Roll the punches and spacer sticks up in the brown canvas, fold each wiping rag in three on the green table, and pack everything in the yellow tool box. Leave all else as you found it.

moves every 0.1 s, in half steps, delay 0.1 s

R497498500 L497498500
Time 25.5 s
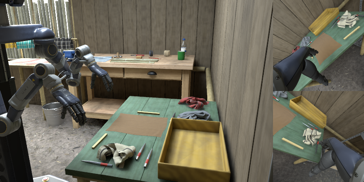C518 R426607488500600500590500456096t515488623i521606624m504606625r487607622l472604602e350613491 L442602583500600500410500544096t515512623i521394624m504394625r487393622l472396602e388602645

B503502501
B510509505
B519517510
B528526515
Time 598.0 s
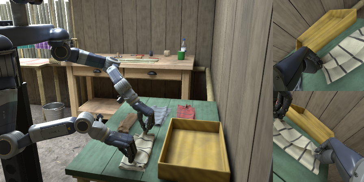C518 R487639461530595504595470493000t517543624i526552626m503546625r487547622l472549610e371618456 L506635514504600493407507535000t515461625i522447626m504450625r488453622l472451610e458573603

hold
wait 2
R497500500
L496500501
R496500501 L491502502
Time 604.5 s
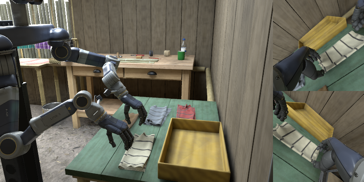C518 R478628463509599505598492485041t515519624i521575625m504575626r487576622l472578609e379614449 L492628513505600493407507536042t515482624i521425626m504425625r488424621l472423609e457573605

R509540498 L501540489
R507536499500502500500 L499536490
R503532500500502500500 L499532493499502498500
R500528500 L499528498
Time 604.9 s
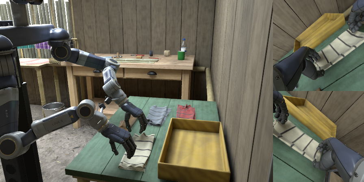C518 R480636463509599505598492484042t515519624i521575625m504575626r487576622l472578609e378615450 L493636511505600491407508536042t515482624i521425626m504425625r488424621l472423609e456576603

R497524500 L498524501
R497520500 L498520501
R498516501 L498516501
R498514501 L500514500
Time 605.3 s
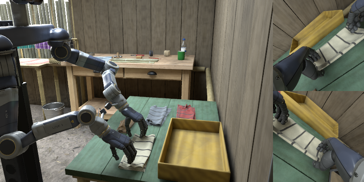C518 R480642463509599505598492483042t515519624i521575625m504575626r487576622l472578609e376617453 L493642511505599491407508536042t515482624i521425626m504424625r488424621l472423609e455580603

R498512501 L500510500e502500496
R497508500 L497508500e502498496
R497506500 L497506500
L497506500
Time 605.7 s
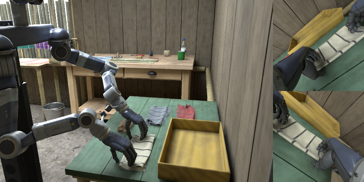C518 R480644463509599506598492483041t516519624i521575625m504575626r487576622l472578609e375617454 L493644510506599491407508536042t515482624i521425626m504424625r488424621l472423609e455580602

hold
R500506500t499499501
hold
Rt499499501
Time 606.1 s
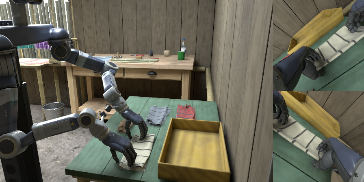C518 R480644463509599506598492483041t515519624i521575625m504575626r487576622l472578609e375617453 L493644511505599491407508536041t515481624i521425626m504424625r488424621l472423609e455580602

hold
Rt499498500
hold
Rt499504500i500496500m500495500r500496500l500495500 L498506501500500500500t500496500i500505499m500504500r500504500l500504500
R499506498501500504500i500495500r500495500e507496486 L500506500502500506500t500495500i500506499r500505500
R500506500502500509500t500505500i500495500m500495500r500495500l501494500 L500506500504500510500i500506500m500504500l500504500
